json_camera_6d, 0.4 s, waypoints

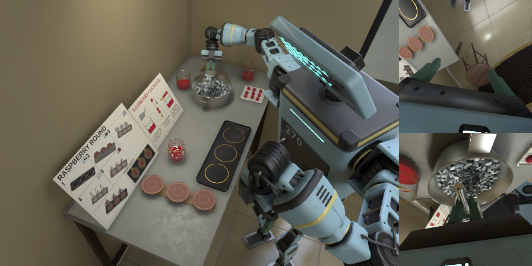R 60 -328 1639, -7 98 18, 100 7 -4, 15. L 146 203 796, -1 68 74, 43 67 -61, 110. Base. Camera 1970, 1 -68 -74
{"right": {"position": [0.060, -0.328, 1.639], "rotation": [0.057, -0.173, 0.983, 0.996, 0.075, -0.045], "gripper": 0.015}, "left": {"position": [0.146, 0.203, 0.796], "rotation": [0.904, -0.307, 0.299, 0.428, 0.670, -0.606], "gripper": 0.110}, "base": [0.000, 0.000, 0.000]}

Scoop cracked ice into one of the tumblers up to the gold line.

{"right": {"position": [0.036, -0.260, 1.574], "rotation": [0.000, -0.171, 0.985, 1.000, 0.022, 0.004], "gripper": 0.000}, "left": {"position": [0.146, 0.203, 0.796], "rotation": [0.904, -0.307, 0.299, 0.428, 0.671, -0.606], "gripper": 0.110}, "base": [0.000, 0.000, 0.000]}
